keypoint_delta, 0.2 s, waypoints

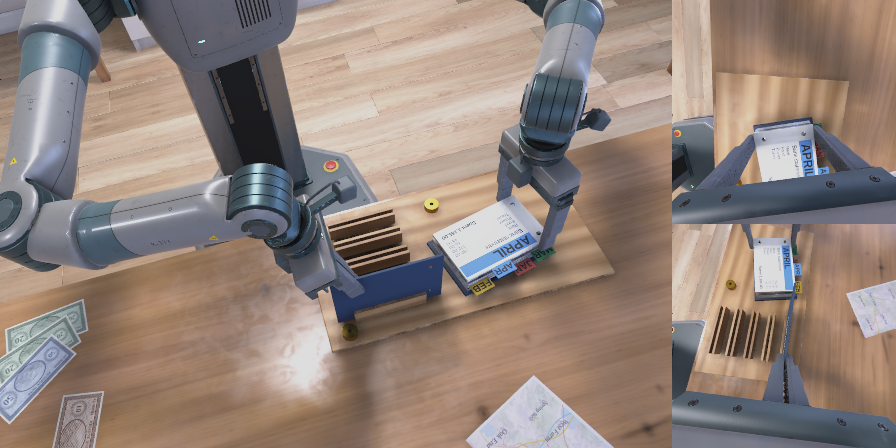R -57 758 430, 33 94 8, 24 0 -97, 3. L 231 819 578, 1 100 0, 45 0 -90, 104. Base. Camera 868, -9 81 58, 99 11 0

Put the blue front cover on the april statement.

R500501500501499495499499504 L500506500496500509505500491 B500500500
